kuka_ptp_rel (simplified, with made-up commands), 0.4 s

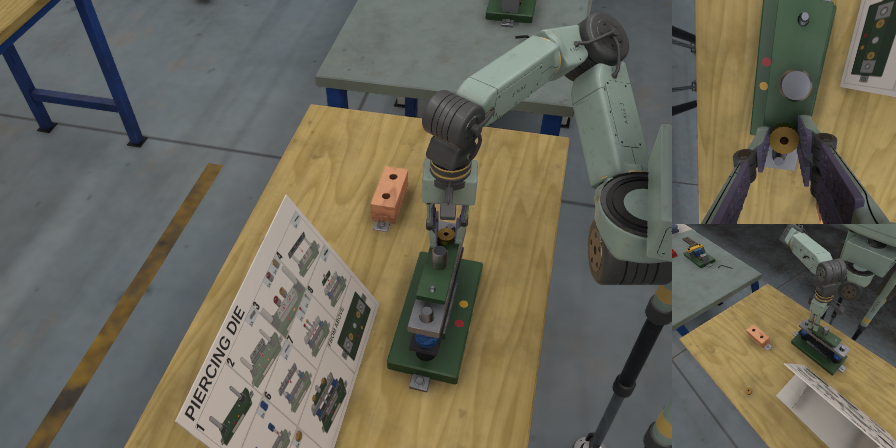R joints 76 113 -59 132 -53 95 -35, 517 0 177, 1 0 -100, 99 15 1, 28. Torso joints 592. Base. Camera 392 777 1048, 27 -63 -73, -95 -30 -8

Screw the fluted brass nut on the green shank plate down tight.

PTP_REL {A1 -0.51, A2 -0.33, A3 0.02, A4 -0.05, A5 -0.27, A6 0.56, A7 45.41}
GRIP(0.2)
SET_torso({t1 -1.1})
